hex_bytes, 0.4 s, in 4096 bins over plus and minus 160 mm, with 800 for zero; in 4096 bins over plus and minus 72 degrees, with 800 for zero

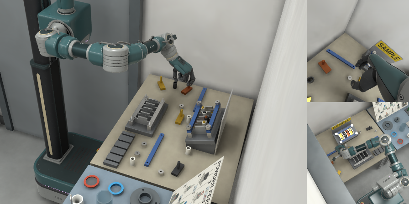R 189 1031 1453, -1 100 4, 94 2 -34, 45, tips 15 18 124, 24 79 125, 6 79 125, -10 40 66, -21 39 60. Base. Camera 1170, 3 63 78, 100 -5 0

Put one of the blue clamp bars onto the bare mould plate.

AE7B498CF7F481B801ACE80081B8038007B88008007C28017F48018017FD80E7FF800800800
